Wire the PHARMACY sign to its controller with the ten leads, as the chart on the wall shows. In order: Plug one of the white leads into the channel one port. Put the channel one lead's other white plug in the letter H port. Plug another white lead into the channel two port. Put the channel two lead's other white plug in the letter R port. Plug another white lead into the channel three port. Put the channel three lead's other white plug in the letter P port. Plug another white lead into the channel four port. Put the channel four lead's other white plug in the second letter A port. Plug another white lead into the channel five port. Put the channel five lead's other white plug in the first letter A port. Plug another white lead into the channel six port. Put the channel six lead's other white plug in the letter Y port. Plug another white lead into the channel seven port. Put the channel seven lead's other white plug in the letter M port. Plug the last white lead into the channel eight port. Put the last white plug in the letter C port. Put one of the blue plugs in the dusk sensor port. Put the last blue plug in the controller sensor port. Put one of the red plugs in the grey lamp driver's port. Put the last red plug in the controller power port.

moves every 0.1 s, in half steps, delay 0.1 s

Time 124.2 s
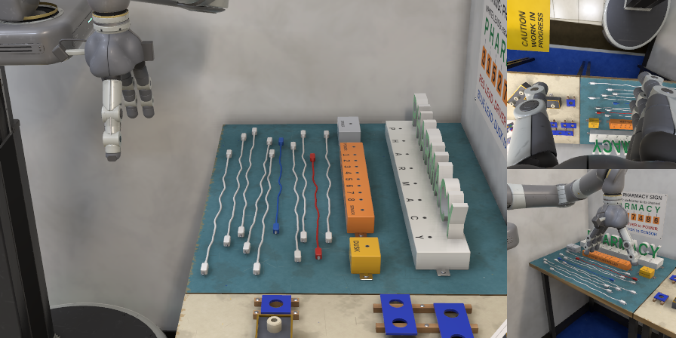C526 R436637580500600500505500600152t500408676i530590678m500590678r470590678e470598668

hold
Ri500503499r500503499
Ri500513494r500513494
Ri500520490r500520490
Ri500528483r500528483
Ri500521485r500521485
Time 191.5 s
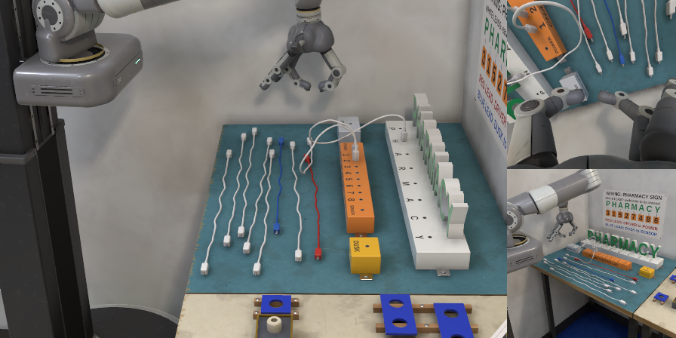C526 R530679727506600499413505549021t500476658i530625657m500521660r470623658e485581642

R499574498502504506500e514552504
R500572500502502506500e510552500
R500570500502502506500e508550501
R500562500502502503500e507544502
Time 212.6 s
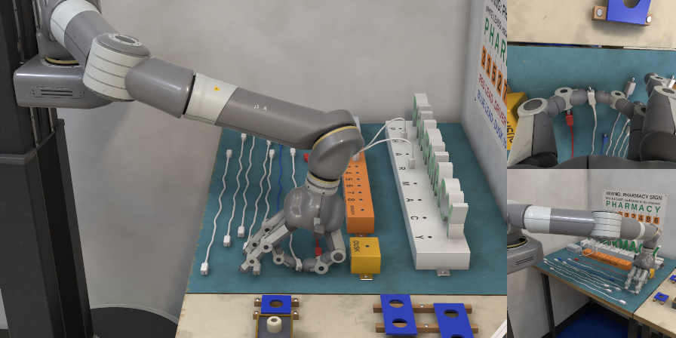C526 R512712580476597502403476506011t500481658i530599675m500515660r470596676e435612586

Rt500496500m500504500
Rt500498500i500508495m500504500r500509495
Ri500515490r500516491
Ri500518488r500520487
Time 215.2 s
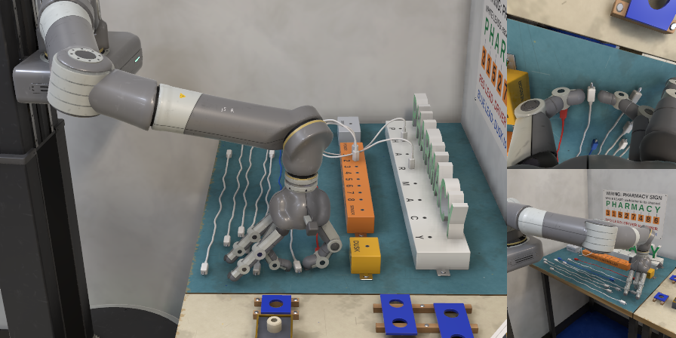C526 R512713582495600500401495487019t500478658i530624657m500520660r470625657e420617582

R497506500t500504500m500495500
Rm500495500
R497504500t500498500m500499499
Rt500499500i500498501m500497498r500497503
Rt500501499i500494505m500495497r500493506
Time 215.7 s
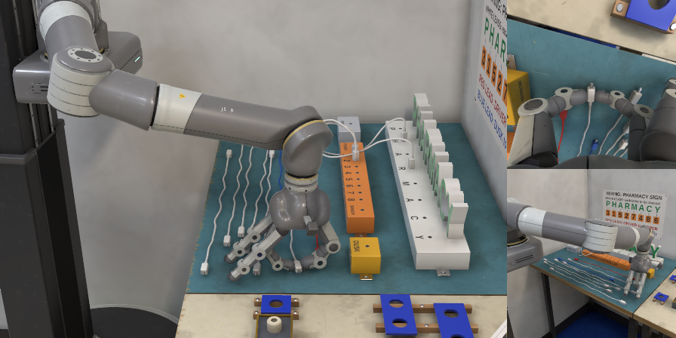C526 R511713582495600499401495487010t500481657i530624657m500514661r470625657e420617582

R499498498i500493506r500493506
R500484500t500503500i500492506m500495498r500492506
R508466504i500492506m500495498r500492506
R527446512i500492506r500492506e518470504
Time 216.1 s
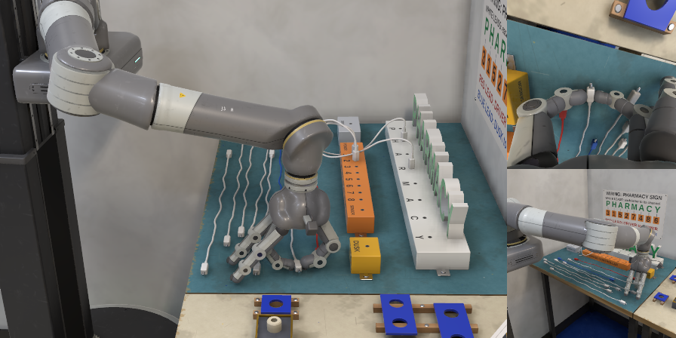C526 R511712582495600500401495487009t500481657i530617663m500513660r470618663e420616581

R542434521t500503499i500492505m500494498r500492505e532466508
R545426525500498500500i500492505r500492505e540458509
R546426530500494500500t500504499i500492505m500494497r500492505
R553438542500490500500i500492505r500492505
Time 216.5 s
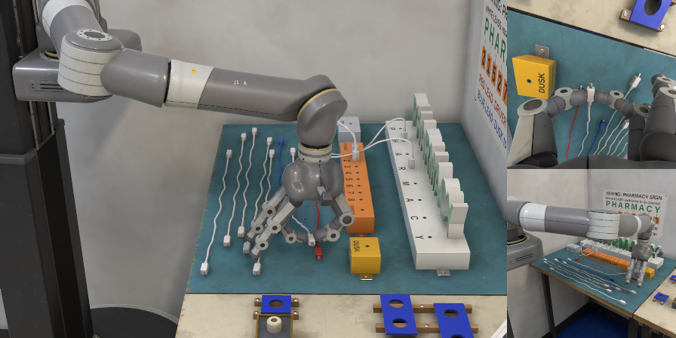C526 R519698585495600499401495487009t500481657i530607670m500513660r470607670e426608583

R569454552500486500500e567482526
R578476560501484502500e578498535
R582490562500484500500e583502541
R581498561499484498500e577510543
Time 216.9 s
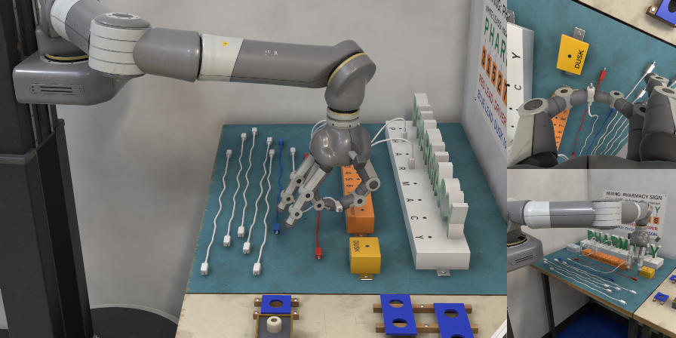C526 R534688597495600499403495477009t500482658i530600675m500513660r470600675e440603588

R572510555499484498500e573520544
R555536541e554528536
R537556527499496498500
R521556517
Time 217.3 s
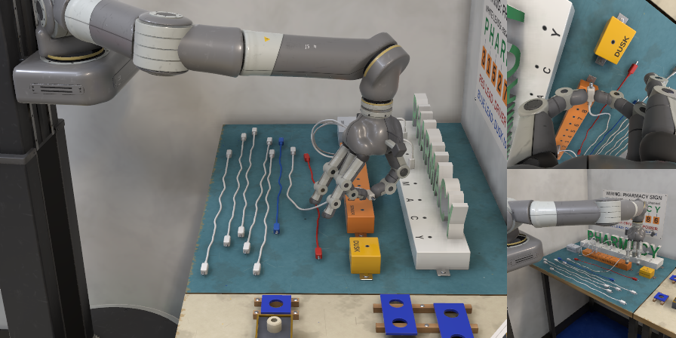C526 R549691608495600498406494467008t500482658i530599675m500513660r470600675e456607598

R511546511
R505524503
hold
R499500498
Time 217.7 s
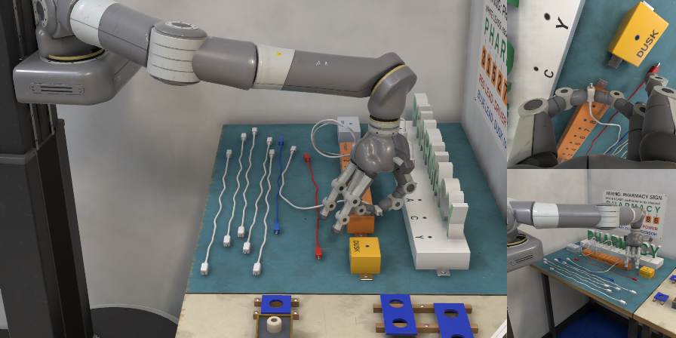C526 R553700611495600498406494466008t500482658i530599675m500513660r470600675e460612602

hold
R500504500
R500514500e504516502
R500522500
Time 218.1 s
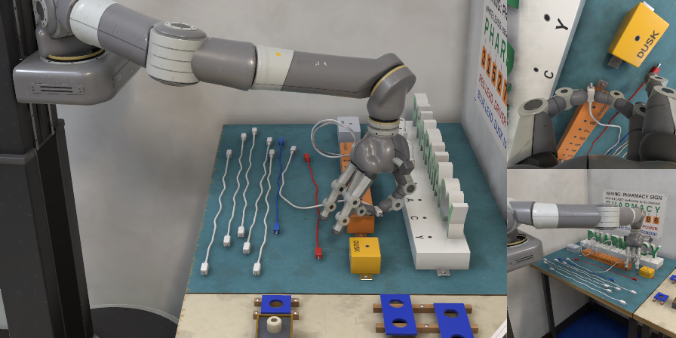C526 R553701611495600498406495466008t500482658i530599675m500513660r470600675e460612601

R500524500
R500520500499500498500
R498520501496500498500
R498518504493500498500
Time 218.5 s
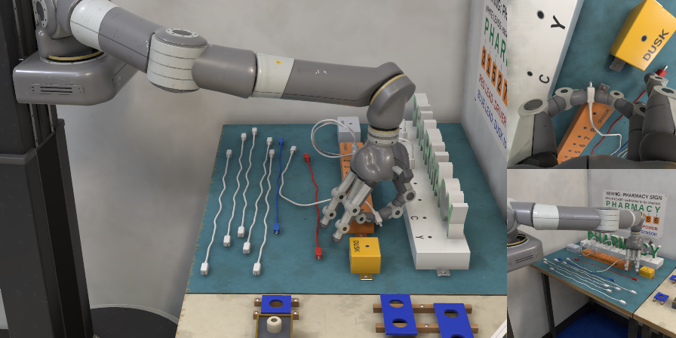C526 R553705611496600498406495467008t500482658i530599675m500513660r470600675e460615602

R498514507489500496500
R496508508489500496500
hold
hold
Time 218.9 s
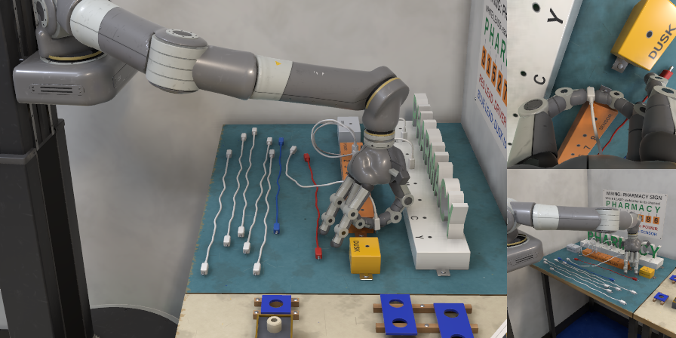C526 R553708612498600492406495467008t500482658i530599675m500513660r470600675e460615601

hold
hold
R502484493
R504466486t500507496i500503498m500489494r500503498
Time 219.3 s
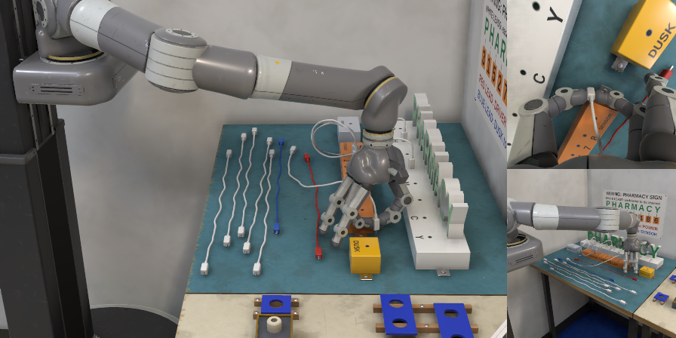C526 R552708612498600491406495467008t500482658i530599675m500513660r470600675e460615601

R504442489t500513492m500480488e496472495
R501424502t500516490i500501499m500475484r500502499e495462494
R491420530505498503500i500498501r500498501
R482428558509496505500t500516490i500496502m500475484
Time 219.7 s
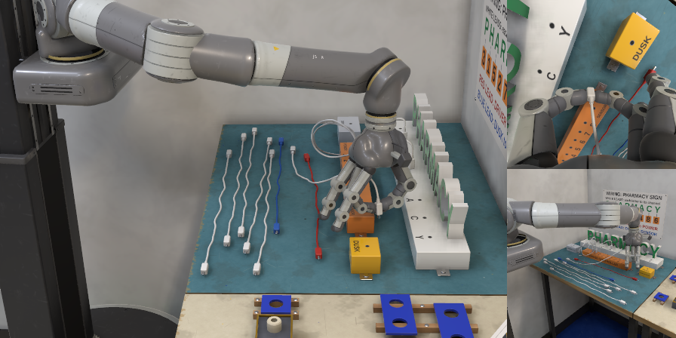C526 R553697610499600491406496467007t500483657i530601674m500512659r470602673e459609600

R477436574512496506500e500462500
R473448582513496507500i500497501r500498501e498470501
R471466589516494508500e502482503
R470484595517494509500i500497501r500498501e504494505
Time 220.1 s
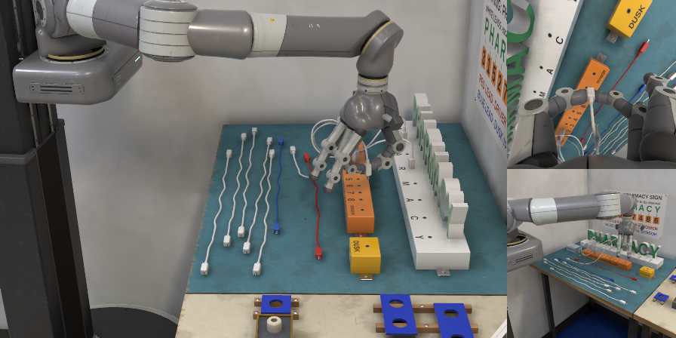C526 R549684623496600497407495464006t500483657i530598675m500512659r470600674e457599600

R470494598517494509500e508502507
R470500600517492509500e513506510
R474502599517492509500e520508515
R487506600517494509500e523516520
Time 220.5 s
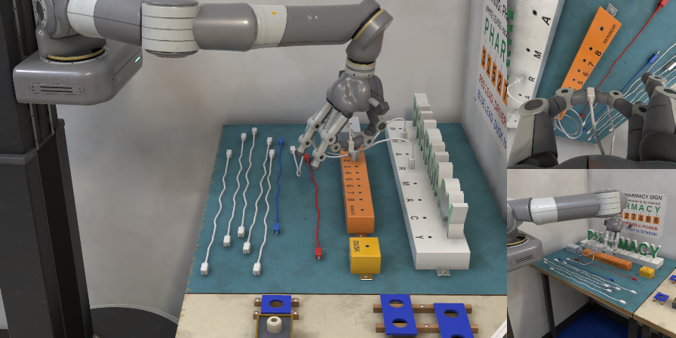C526 R541680647490599510409495458006t500483657i530595676m500512659r470598675e459599601

R519516592515496506500e547526540
R546526578511498504500e559530555
R547542557e551538552
R536554536503498500500
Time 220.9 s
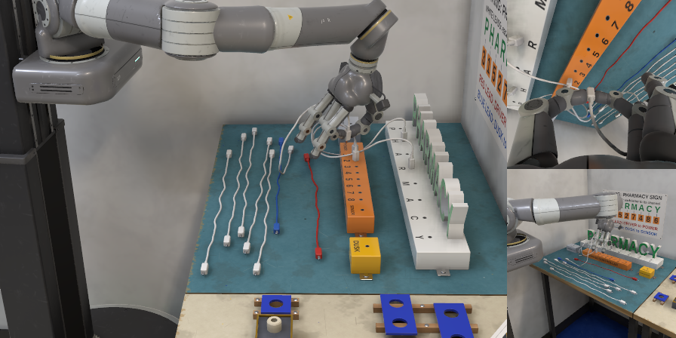C526 R543682665485597519411495455006t500483657i530595676m500512659r470598675e468603609

R520554515
R507548502
R499528498
R500508500
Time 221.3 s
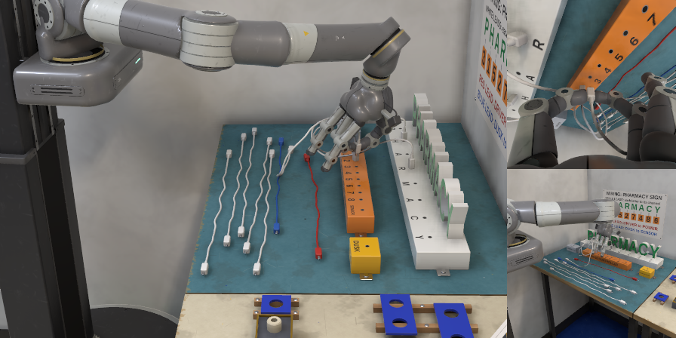C526 R550695672483596521412494454006t500483657i530595676m500512659r470598675e474611615

hold
hold
R498506501491502495500
R498512501480502490500e502488503
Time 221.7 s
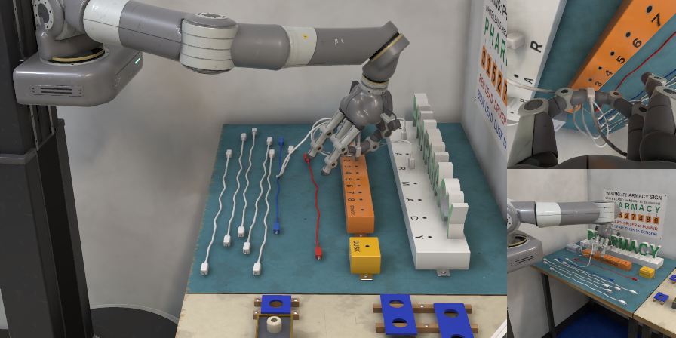C526 R550696672484596521411495454006t500483657i530595676m500512659r470598675e473612615

R498514501477500490500
R498514501480500490500
R500516500
R499516498496500498500
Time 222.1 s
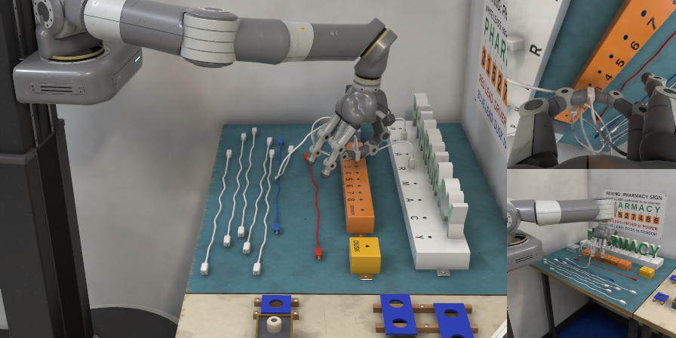C526 R550699672491599506411494455006t500483657i530595676m500512659r470598675e474609616

hold
R500504500
R500504500
hold
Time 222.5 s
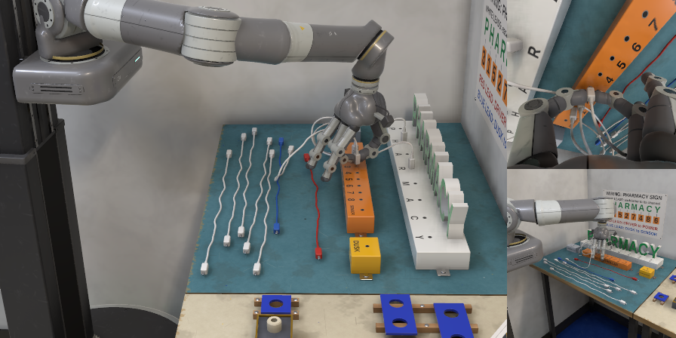C526 R550701672492600504411495455006t500483657i530595676m500512659r470598675e475609617

hold
R500512500
R500520500
R500524500
R499524498
R499520498
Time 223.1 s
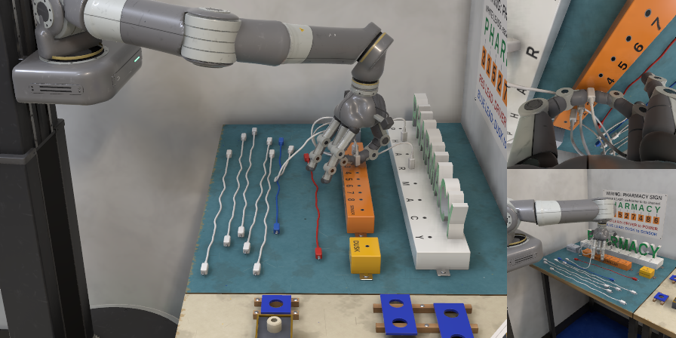C526 R550702672492600504411495455007t500483656i530595676m500513659r470598675e475610617

R499512498
R499504498
R499496498e498504497
R499494498
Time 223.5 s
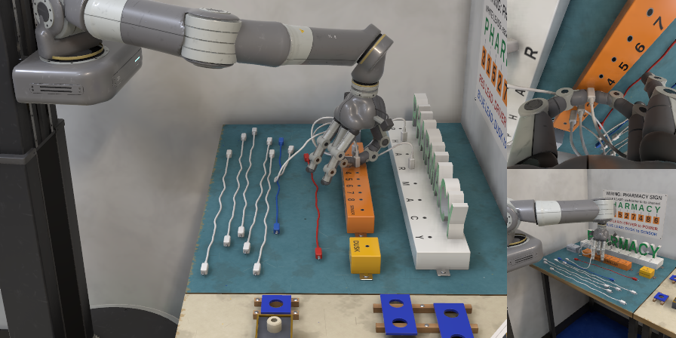C526 R550703672492600504411495455007t500483657i530595676m500513659r470598675e475610617

hold
hold
Rt500516491r500499500
Rt500511494i500508496m500482489r500506496
Rt500502498i500517491m500496496r500516490
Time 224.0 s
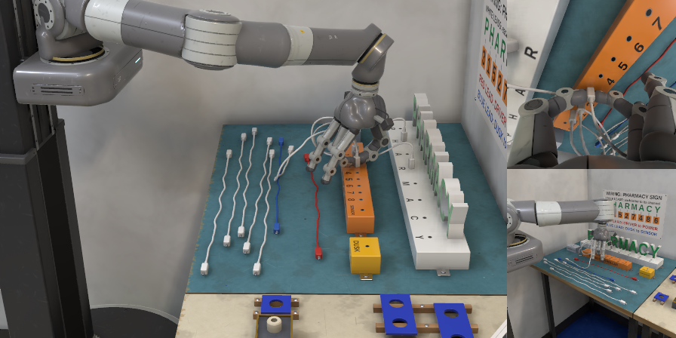C526 R550702672492600504411494455006t500483657i530595676m500512659r470597676e475610617

Rt500495500i500522487m500507500r500520487
Rt500494501i500522485m500509501r500520487
Rt500495501m500509501r500514490
Ri500508493m500505501
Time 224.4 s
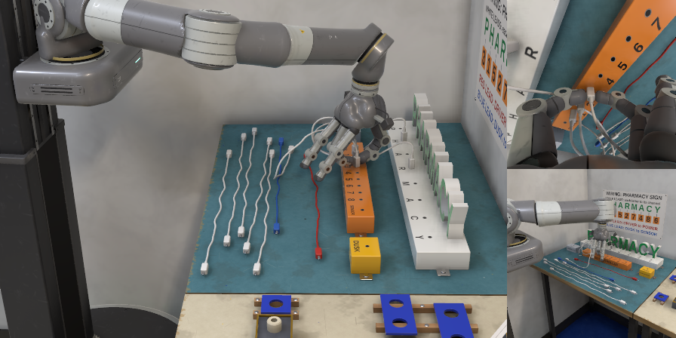C526 R550702672492600504411494455012t500480657i530613666m500515659r470614665e475610617

Rt500499500m500501500
hold
Ri500503497
hold
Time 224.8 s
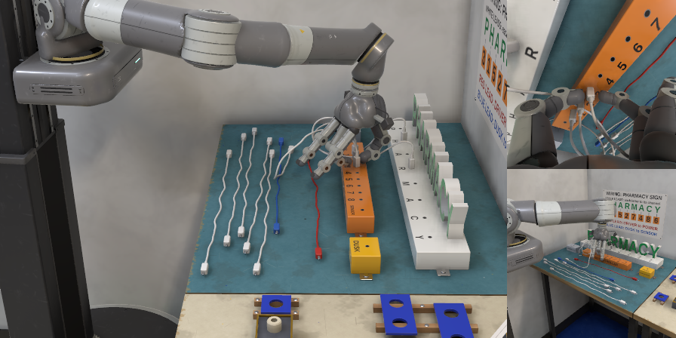C526 R550702672492600504411494455022t500477658i530622660m500521660r470625657e475610617

hold
R500470500
R500440500500500497500
R503418500508502484500e473462465
R506412501515502470500e446478438
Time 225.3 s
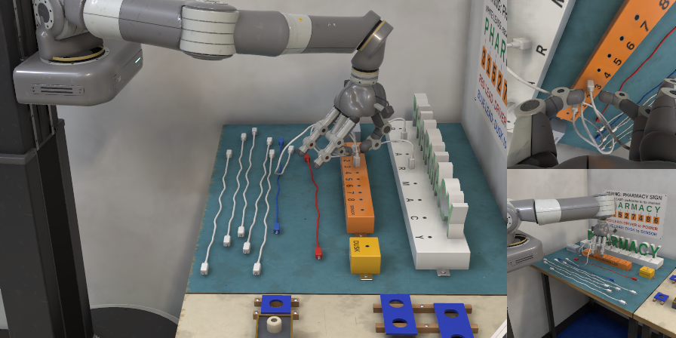C526 R550693672494600505411497455022t500477658i530622660m500521660r470625657e474605616

R509410498522504460500e428494425
R511414501525504455500e415508422
R512412503526504452500
R508416507524506453500e415534437
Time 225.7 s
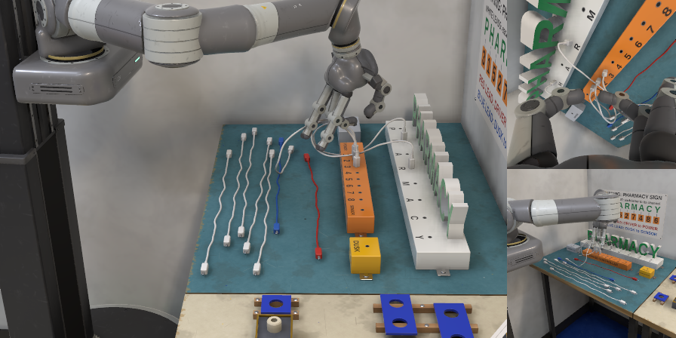C526 R552676672521596518413527459022t500477658i530622659m500521660r470625657e459603601

R487436526519514470500e446516464
R464462548511524491500e487476493
R446496568501530517500e529432523
R437524575493532536500e562410553
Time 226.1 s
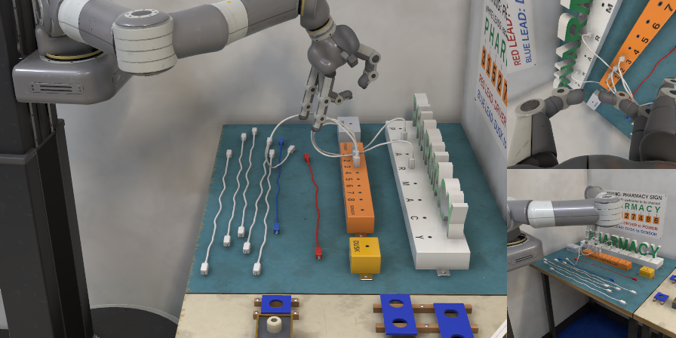C526 R548661680544586525416549476022t500477658i530622659m500521660r470625657e448603593

R435534572489532544500e578412576
R435534572488532546500e578424586
R433540570489530544500e573444590
R436548571491526540500e567470585
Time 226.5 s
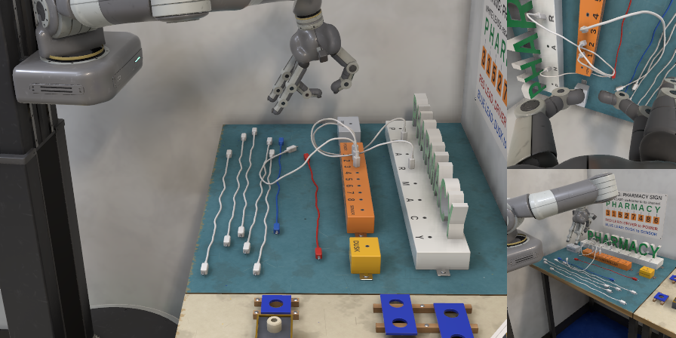C526 R533669696519598510402519497022t500477658i530622659m500521660r470625657e462585607

R442560566492522535500e562494578
R445570559492520529500e555514569
R450576552496516524500e546532555
R458580546496512518500e540542547
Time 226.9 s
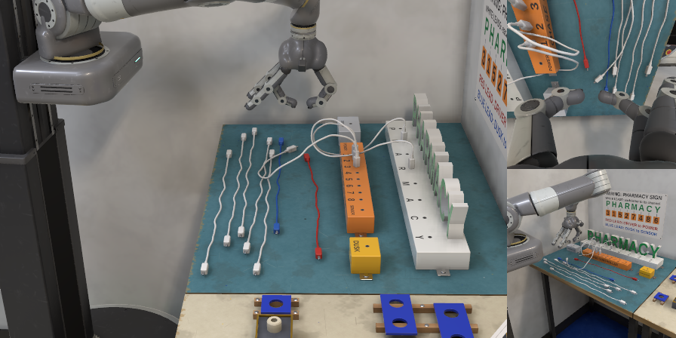C526 R520683710496600503401495514022t500477658i530622659m500521660r470625657e476583624

R469580532499508511500e529550530
R484578518499504506500e520552519
R494568505e512544509
R498554501e508534507
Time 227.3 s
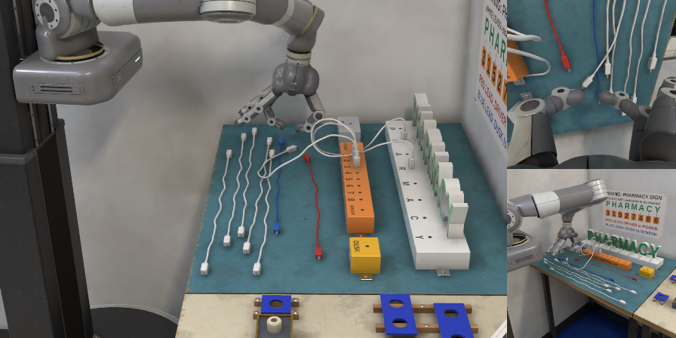C526 R514698716488599502403488519022t500477658i530622659m500521660r470625657e483593632

R500528500e503520500
hold
hold
R500500500
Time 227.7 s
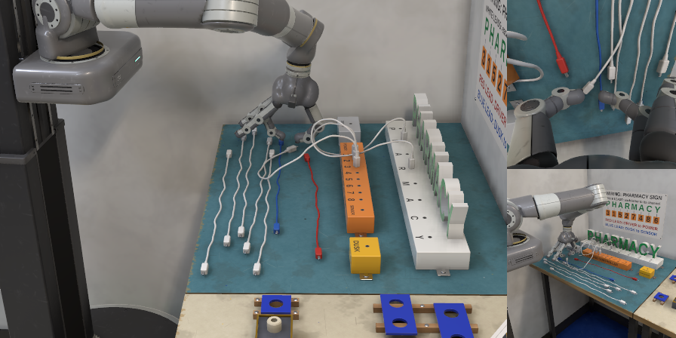C526 R514706716488599502403488519022t500477658i530622659m500521660r470625657e484598632

R500500500500502500500
R500500500500514500500
R501500502500526500500
R501500502499538498500e498484501
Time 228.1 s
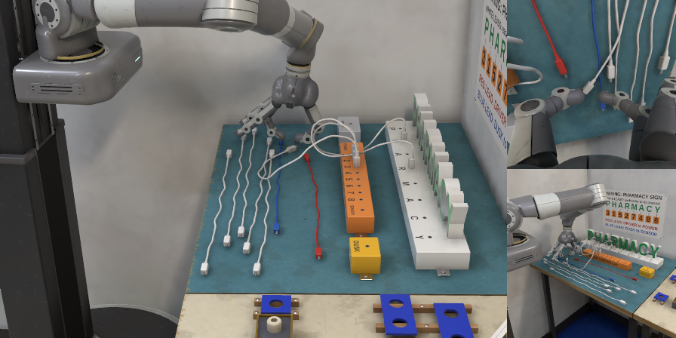C526 R514706716488599503404488527022t500477658i530622659m500521660r470625657e484597632

R501500502499548498500
R500498500499550498500e496480498
R501498502499550498500
R501500502499550498500
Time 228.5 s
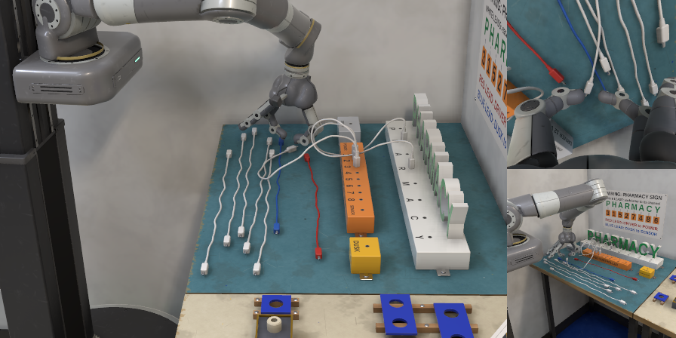C526 R514706716491599506420490559022t500477658i530622659m500521660r470625657e483593633

R500500503499550498500e497478502
R501498502499550498500
R500500500500548500500
R501500502502538499500
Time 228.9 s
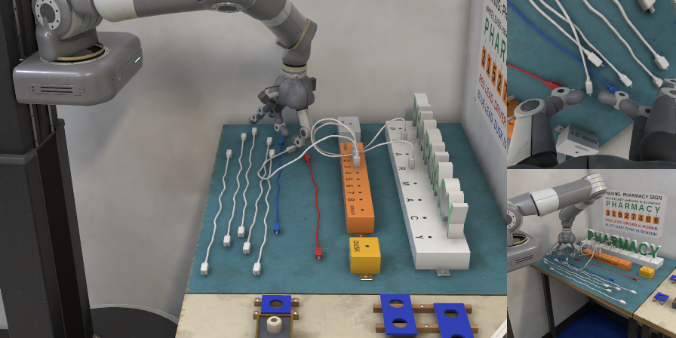C526 R515706717495600507449491585022t500477658i530622659m500521660r470625657e483588634

R501500502500526500500e498490501
R500498500500514500500
hold
hold
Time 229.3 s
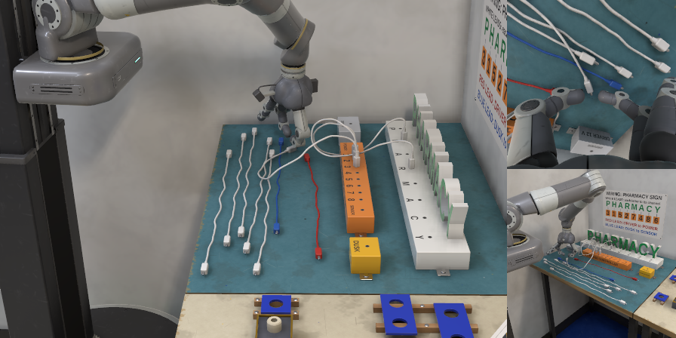C526 R515706717497600508464491593022t500477658i530622659m500521660r470625657e483585635

hold
R500518500
R502532499500498500500
R502534499e508526504
R500528500e506522501
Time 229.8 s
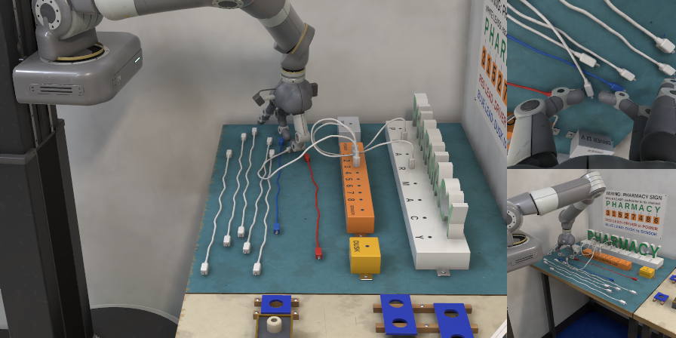C526 R515709717497600508464491593022t500477658i530622659m500521660r470625657e483587636

R500516500e503512500
Re501504502
hold
hold
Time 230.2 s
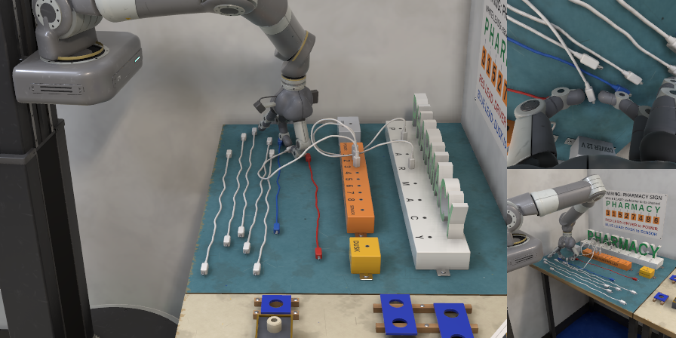C526 R515713717497600508464491593021t500477657i530622659m500521660r470625657e484590636

Rt500504500i500503497m500495500
hold
Rt500504500m500495500
R497502500t500503500i500503497m500495500
Rt500503500m500495500
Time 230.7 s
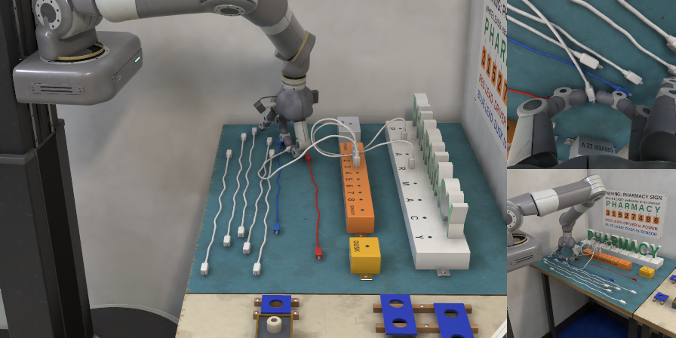C526 R515713717497600509464491593014t500480657i530621660m500517660r470625657e484590636

Rt500499500i500503497m500498499
Rt500501498i500501499m500496497r500497503
Ri500496503m500496497r500493506
R500494500t500503499i500493506m500495498r500492506
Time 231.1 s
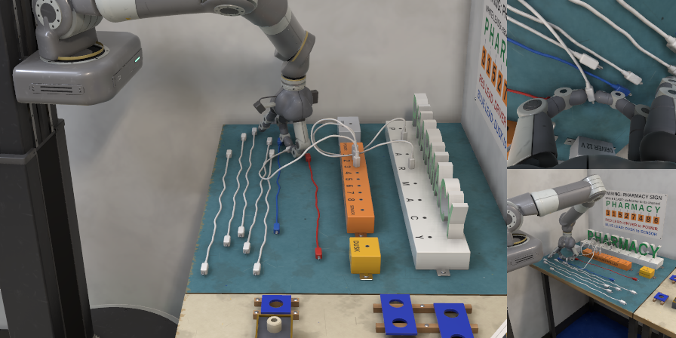C526 R515713717497600509464491593011t500481657i530620662m500515659r470623658e484590636

R500476500t500502500i500494504m500497500r500492506
R504452499i500499501m500499500r500492506e491470495
R510432497499496498500t500501500i500501499r500492505e485460491
R516418495500494500500i500499500m500498499r500495503e483454491
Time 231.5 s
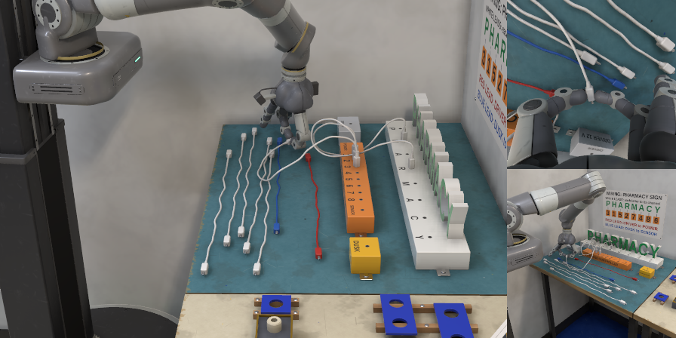C526 R516708717497600508463491593011t500481657i530612667m500515660r470614665e483586635

R519410495498494501500t500502499i500500499m500496498r500497502e481452492
R526408495498490501500t500503499i500497502r500498501e483458495
R535412493498484501500i500493504m500496498r500496502e485466497
R553430489500474500500i500492505m500495498r500494503e496490501
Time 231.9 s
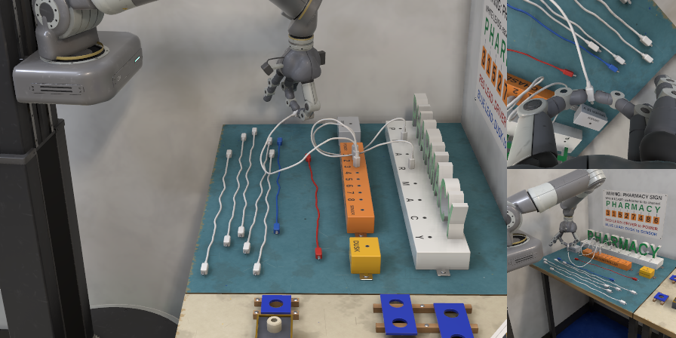C526 R520689716497600508458492590010t500481657i530612667m500515660r470609669e479576633

R574458485499460498500t500503499i500492505r500493504e512522506
R589480483497450500500i500492505r500493504e524542514
R593490482497446500500t500504499i500493504m500495498r500493504e529550523
R588500482498448497500e528548529
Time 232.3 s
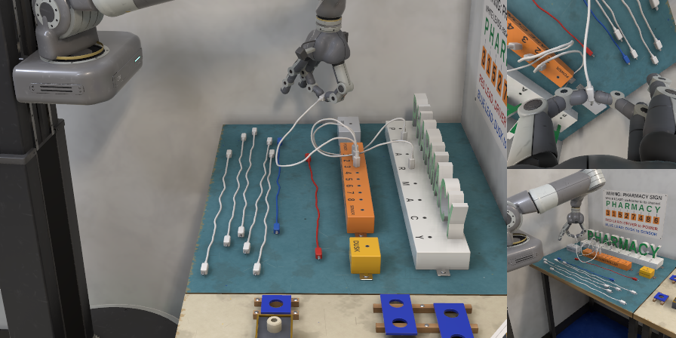C526 R535677713495600506434492575010t500481657i530602673m500514660r470601673e480579634

R585510481498452497500e526554530
R570530485498464497500i500498501r500497501
R544556491498482497500
R525570496
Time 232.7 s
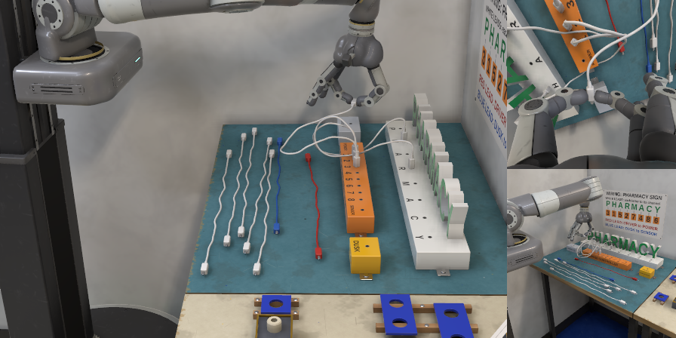C526 R553680709494600503412493547009t500482658i530598675m500514660r470596676e486591641

R518572496500500497500e509548508
R515568496500500497500e507548505
R512560496e505538506
R507542499e502524506
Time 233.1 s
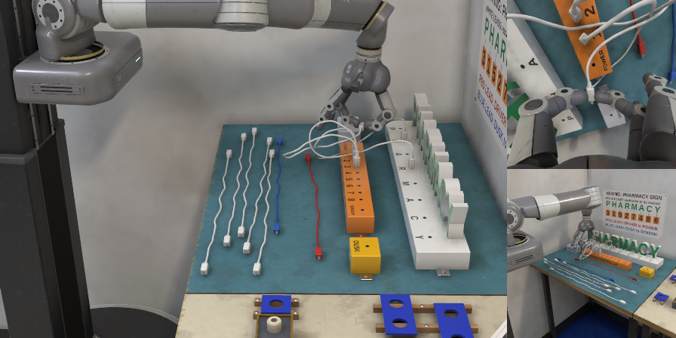C526 R558697708494600503410494544009t500482658i530597676m500515660r470594676e489601644

Re501512502
R500502500t500503498m500495498r500501500
Rt500502499i500503498m500496498r500505498
Ri500507496r500509496
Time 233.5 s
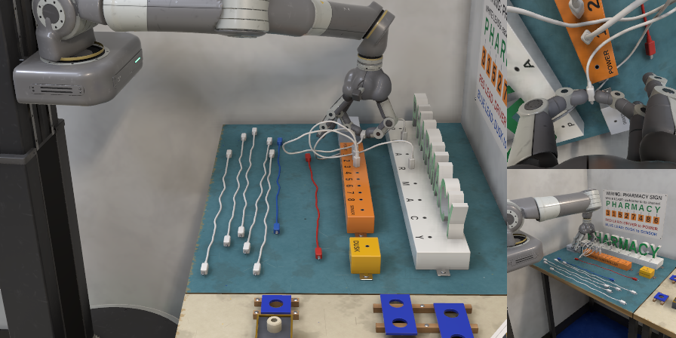C526 R559700707495600502411495544009t500482658i530597676m500515660r470595676e489604644

Ri500509495r500510495
Ri500509495r500509495
R500506500
R500518503i500504497r500505497
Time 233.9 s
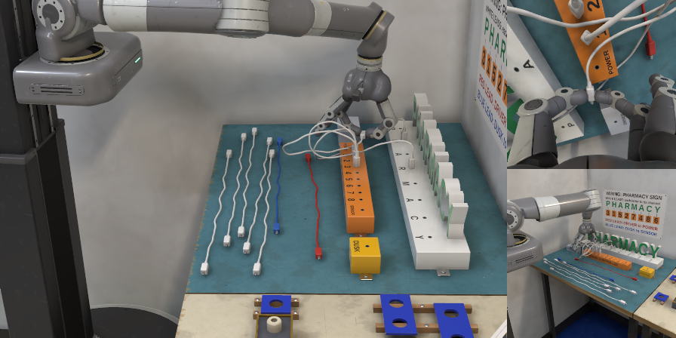C526 R559701707495600502411495544010t500482658i530606670m500515660r470606671e489605644

R501524504
R501520504503500498500
R500518500509500495500
R499518496517500492500
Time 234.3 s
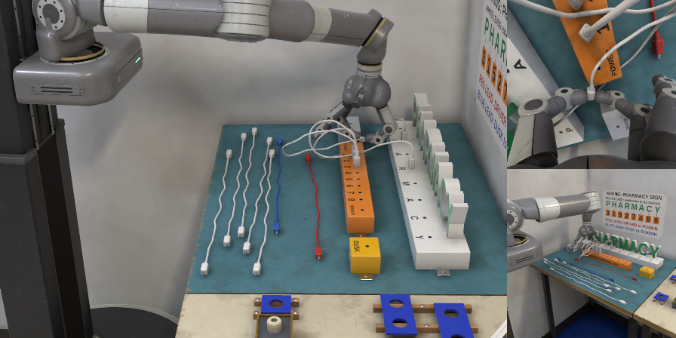C526 R559705708496600504410495544009t500482658i530609668m500514660r470610669e489607645

R498516494524500489500
R497512492526500487500
R497508492526500487500i500498501m500495498r500498501e464538432
R498502497524500489500i500496503r500496502e467536442
